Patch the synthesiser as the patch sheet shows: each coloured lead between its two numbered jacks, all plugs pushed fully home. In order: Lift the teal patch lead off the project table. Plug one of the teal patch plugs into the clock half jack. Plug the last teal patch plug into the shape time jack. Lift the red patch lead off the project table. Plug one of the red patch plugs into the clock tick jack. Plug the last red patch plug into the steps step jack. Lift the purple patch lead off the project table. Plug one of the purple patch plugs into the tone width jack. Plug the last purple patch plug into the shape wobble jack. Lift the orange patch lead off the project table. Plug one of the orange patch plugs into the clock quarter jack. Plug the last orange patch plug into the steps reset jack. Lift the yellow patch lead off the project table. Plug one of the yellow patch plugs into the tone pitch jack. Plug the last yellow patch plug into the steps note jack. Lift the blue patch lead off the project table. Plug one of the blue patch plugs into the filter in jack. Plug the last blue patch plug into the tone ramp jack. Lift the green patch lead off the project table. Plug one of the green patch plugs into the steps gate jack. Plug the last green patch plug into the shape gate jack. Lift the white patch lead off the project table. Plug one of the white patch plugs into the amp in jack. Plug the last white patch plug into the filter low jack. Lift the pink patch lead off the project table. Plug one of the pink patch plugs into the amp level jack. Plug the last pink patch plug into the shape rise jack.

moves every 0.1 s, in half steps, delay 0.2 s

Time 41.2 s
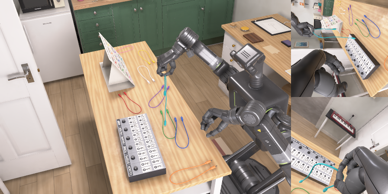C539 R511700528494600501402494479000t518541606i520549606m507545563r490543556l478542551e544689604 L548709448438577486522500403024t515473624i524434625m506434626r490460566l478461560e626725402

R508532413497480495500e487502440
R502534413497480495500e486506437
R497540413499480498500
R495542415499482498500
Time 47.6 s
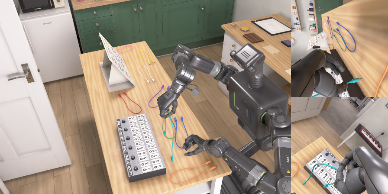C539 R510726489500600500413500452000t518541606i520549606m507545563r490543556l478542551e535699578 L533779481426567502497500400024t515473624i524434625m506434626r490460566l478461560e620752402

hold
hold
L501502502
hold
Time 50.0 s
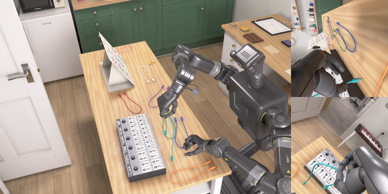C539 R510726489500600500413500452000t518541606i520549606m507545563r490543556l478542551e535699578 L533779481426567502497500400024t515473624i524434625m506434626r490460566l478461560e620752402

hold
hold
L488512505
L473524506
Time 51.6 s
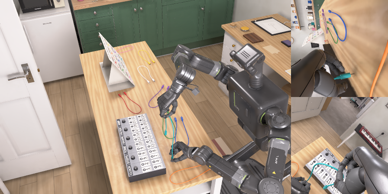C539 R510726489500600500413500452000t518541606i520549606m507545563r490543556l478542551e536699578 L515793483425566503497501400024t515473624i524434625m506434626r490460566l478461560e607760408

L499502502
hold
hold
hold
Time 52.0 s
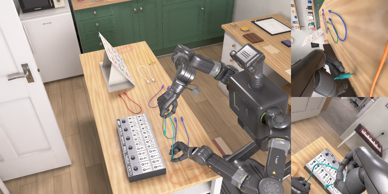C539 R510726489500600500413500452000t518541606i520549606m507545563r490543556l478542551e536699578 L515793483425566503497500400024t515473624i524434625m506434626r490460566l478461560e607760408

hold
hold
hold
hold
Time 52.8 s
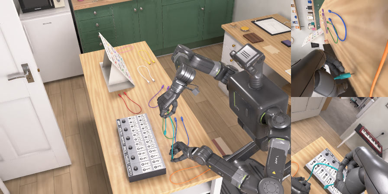C539 R510726489500600500413500452000t518541606i520549606m507545563r490543556l478542551e536699578 L515793483425566503497501400024t515473624i524434625m506434626r490460566l478461560e607760408

hold
hold
Lt500498500i500503500m500504499
Lt500496500i500505500m500506499
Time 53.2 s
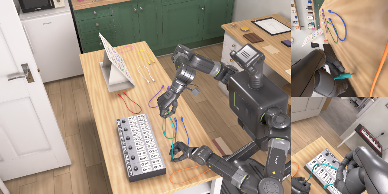C539 R510726489500600500413500452000t518541606i520549606m507545563r490543556l478542551e536699578 L515793483425566503497501400024t515473624i524434625m506434626r490460566l478461560e607760408

Li500505500
Lt500496500i500505500m500505500
Lt500497500i500505500m500504500
Lt500497500i500505500m500504500
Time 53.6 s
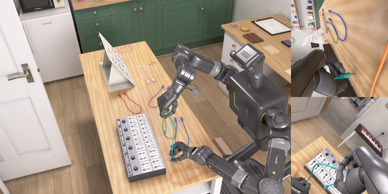C539 R510726489500600500413500452000t518541606i520549606m507545563r490543556l478542551e536699578 L515793483425566503497501400016t515469624i524439625m506439625r490460566l478461560e607760408

Lt500497500i500506500m500504500
Lt500496500i500506499m500504500
Lt500501500i500501499m500504500
Lm500504500
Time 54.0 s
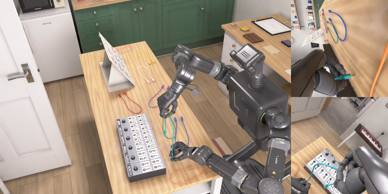C539 R510726489500600500413500452000t518541606i520549606m507545563r490543556l478542551e536699578 L515793483425566503497501400008t515467624i524444626m506444625r490460566l478461560e607760408

Lt501497499i499503499m501500500
Lt501490498i499505499m500501499r500500499l500500498
Lt501487497i498507499m500502498r500500497l501500497
hold
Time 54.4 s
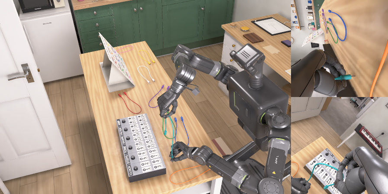C539 R510726489500600500413500452000t518541606i520549606m507545563r490543556l478542551e536699578 L515793483425566503497501400006t515466624i524445625m506446625r490460566l478461560e607760408

Li498507498m500503498r500500497l501499497
Lt502490497i499508497m500504498r500500497
Ll500500498
Lr500500497l500500498
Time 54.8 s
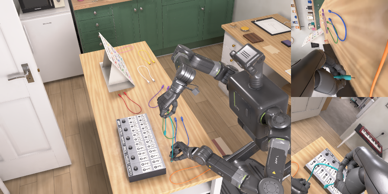C539 R510726489500600500413500452000t518541606i520549606m507545563r490543556l478542551e536699578 L515793483425566503497501400004t514465624i524445626m506447624r490460562l479460556e607760408

hold
Lr500499497l500499498
R501498502 L502498501
R499484498499500504500 L503480497504496499500r500499498l500499498
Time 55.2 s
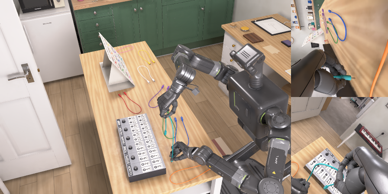C539 R510726489500600500413500452000t518541606i520549606m507545563r490543556l478542551e536699578 L515793483425566503497501400003t514465624i525445626m506447624r490460559l479460554e607760408

R494464492495500509500 L503456490507492496500
R489444482493502515500 L504434480512488493500r499499498l500499498e510466488
R483434474490502520500 L500424473516486490500
R474436463489500524500 L495430463520482489500
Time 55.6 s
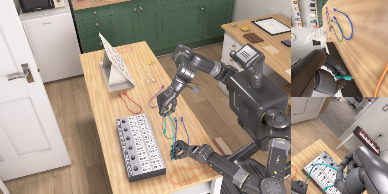C539 R509721487496600498413495452000t518541606i520549606m507545563r490543556l478542551e536698577 L516787481426568502501504400003t514464624i525445626m506448624r490459557l478459552e608759407

R463444457487500523500 L484440455522482490500
R445464460490500520500e512496462 L465462458517484491500
R430480470491500516500e504506461 L445478468512488493500
R419494477492500512500e499516462 L431492479508492494500
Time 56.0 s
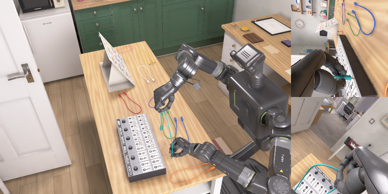C539 R502708478481598490414478453000t518541606i520549606m507545563r490543556l478542551e540694571 L514773473431572504514518403003t514464624i525445626m506448624r490458556l478458551e612753405

R415504482493500510500e496522459 L426500481507492496500
R423510485495500509500 L434508484507492498500
R438516489495502509500 L448514486505494497500
R466518494 L471518493t502488496i497508497m500503499r500499500
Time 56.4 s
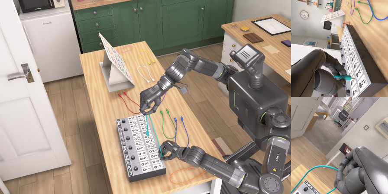C539 R485707473473595485416470454000t518541606i520549606m507545563r490543556l478542551e541697563 L500772467434575505521525405003t514464624i525445626m506448624r490458556l478458551e604754408

R489520501 L490518499t502490497i498507498m500502499
R503512503 L501512502
hold
Lt502490497
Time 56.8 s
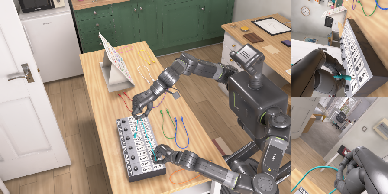C539 R478711471470594484417466456000t518541606i520549606m507545563r490543556l478542551e539701560 L494775465434575505523526406003t514464624i525445626m506448624r490458556l478458551e599756411

hold
hold
hold
hold
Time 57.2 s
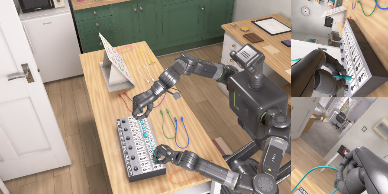C539 R478711471470594484417466456000t518541606i520549606m507545563r490543556l478542551e539701560 L494775466434575505523526406003t514464624i525445626m506448624r490457556l478458551e600756411

hold
hold
hold
hold
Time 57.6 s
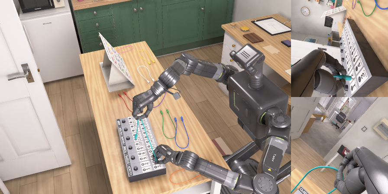C539 R478711471470594484417466456000t518541606i520549606m507545563r490543556l478542551e539701560 L494775466434575505523526406003t514464624i525445626m506448624r490457556l478458551e600756411

hold
hold
hold
hold
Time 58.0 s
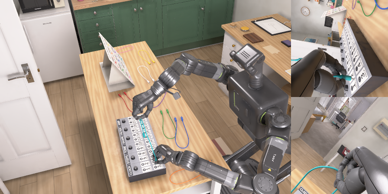C539 R478711471470594484417466456000t518541606i520549606m507545563r490543556l478542551e539701560 L494775466434575505523526406003t514464624i525445626m506448624r490457556l478458551e600756411

hold
hold
hold
hold
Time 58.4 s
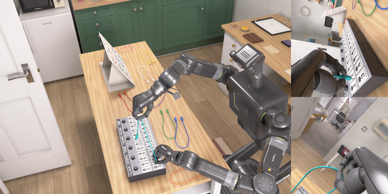C539 R478711471470594484417466456000t518541606i520549606m507545563r490543556l478542551e539701560 L494775466434575505523526406003t514464624i525445626m506448624r490457556l478458551e600756411

R501504504 L499502502502500499500
R499508504 L498504501504500495500
R499512502 L498506501503500490500
R499514502 L498506501503500490500
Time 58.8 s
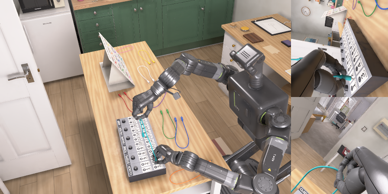C539 R478711471470594484417466456000t518541606i520549606m507545563r490543556l478542551e539701560 L494775466435576506523527406003t514464624i525445626m506448624r490457556l478458551e599756411

R499512502 L499506502502500492500
R501512504 L500508500502500494500
R501512502 L499508502501500496500
R501512504 L499512502
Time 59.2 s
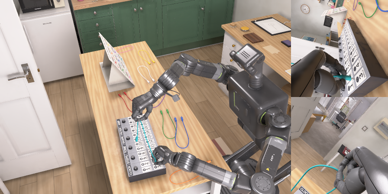C539 R478714470470594484417466456000t518541606i520549606m507545563r490543556l478542551e538702561 L493777465440580508524527407003t514464624i525445626m506448624r490457556l478458551e597757413

R501512502 L501512502
R503512505 L501512502
R503512503 L501510502
R503512505 L501512502
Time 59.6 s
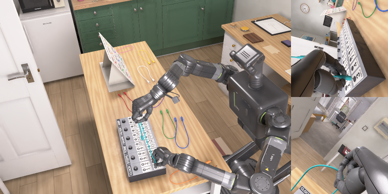C539 R477716470470594484417466456000t518541606i520549606m507545563r490543556l478542551e537703561 L493779465441580508525527407003t514464624i525445626m506448624r490457556l478458551e597757413

R501512502 L501514502t503488497i497508497m499504499e500498500
Lt503487496
L500510500501500498500t503486495i497509496m499505498
Li497510496
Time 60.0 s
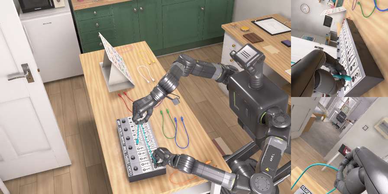C539 R478718470470594484417466456000t518541606i520549606m507545563r490543556l478542551e537704562 L493780466440580508525528407002t513463624i525445626m506448624r490457556l478458551e597758413

hold
Lm500505498
hold
R503498505 L501504502
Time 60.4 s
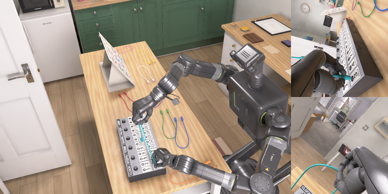C539 R477718470470594484417466456000t518541606i520549606m507545563r490543556l478542551e537704562 L493781465441580508525528407001t513463623i524445626m505449624r490457556l478458551e597758413

hold
hold
hold
hold
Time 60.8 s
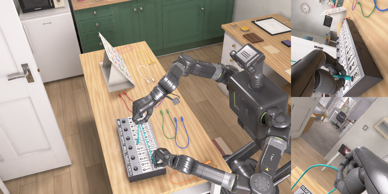C539 R478718471470594484417466456000t518541606i520549606m507545563r490543556l478542551e537704562 L493781465441580508525528407001t513463624i524445626m506449624r490457556l478458551e597758413

hold
hold
hold
hold
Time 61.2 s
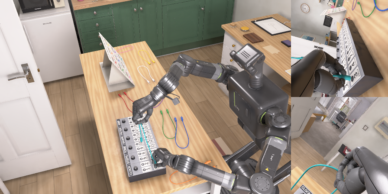C539 R478718471470594484417466456000t518541606i520549606m507545563r490543556l478542551e537704562 L493781465441580508525528407001t513463623i524445626m506449624r490457556l478458551e597758413

hold
hold
hold
hold
